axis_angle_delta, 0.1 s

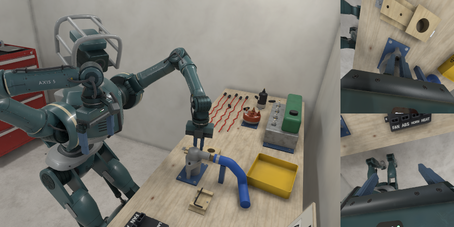R 270 -265 1060, 0 0 -100, 0 -100 0, 110. L 482 104 873, 1 1 -100, 98 18 1, 14. Base. Camera 735 -789 1480, -36 83 -43, 91 41 3

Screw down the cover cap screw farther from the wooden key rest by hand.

right position: 0.0 0.0 0.0
left position: 0.0 0.0 0.0; gripper: 0.2
base: 0.0 0.0 0.0
